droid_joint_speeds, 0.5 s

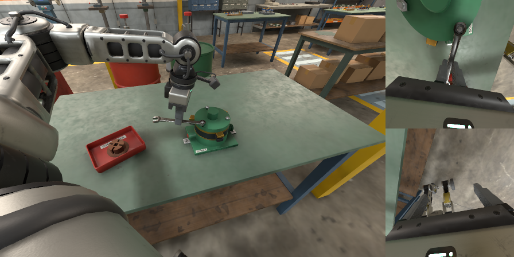R joints 118 58 -95 122 -67 98 -115, 342 -214 1067, 0 0 -100, 0 -100 0, 110. L joints 106 61 -106 111 -85 93 -15, 398 294 959, -7 12 -99, -90 -44 1, 13. Torso joints 392. Base. Head 34 43. Camera 109 47 1271, 61 41 -68, 56 -83 0

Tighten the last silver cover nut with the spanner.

[0.00, 0.00, 0.00, 0.00, 0.00, 0.00, 0.00, 0.00, 0.10, -0.01, 0.08, -0.03, 0.12, 0.15, 0.10, 1.00, 0.000, 0.000, 0.000, 0.000, 0.00, 0.00]
